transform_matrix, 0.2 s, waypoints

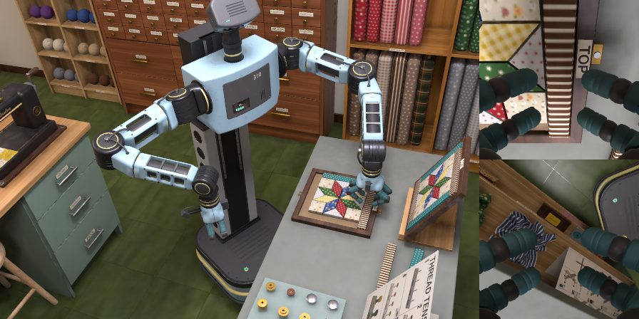R 351 -344 86, 0 0 -100, -93 37 0, 30, tips 19 -23 109, 19 23 109, -19 23 109, -19 -23 109. L 557 129 45, 0 0 -100, 87 50 0, 30, tips 19 23 109, 19 -23 109, -19 -23 109, -19 23 109. Base. Camera 1289 -823 1250, -64 41 -64, 60 79 -10
right matrix: -0.365 -0.931 -0.001 0.351 -0.931 0.365 0.002 -0.344 -0.001 0.002 -1.000 0.086; gripper: 0.030; thumb: 0.019 -0.023 0.109; index: 0.019 0.023 0.109; middle: -0.019 0.023 0.109; ring: -0.019 -0.023 0.109
left matrix: -0.496 0.868 -0.001 0.557 0.868 0.496 -0.001 0.129 -0.001 -0.001 -1.000 0.045; gripper: 0.030; thumb: 0.019 0.023 0.109; index: 0.019 -0.023 0.109; middle: -0.019 -0.023 0.109; ring: -0.019 0.023 0.109
base: 0.000 0.000 0.000

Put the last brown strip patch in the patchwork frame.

right matrix: -0.368 -0.930 0.001 0.351 -0.930 0.368 0.000 -0.344 0.000 -0.001 -1.000 0.086; ring: -0.019 -0.024 0.109
left matrix: -0.475 0.880 -0.002 0.557 0.880 0.475 -0.001 0.129 0.000 -0.003 -1.000 0.063
base: 0.000 0.000 -0.001
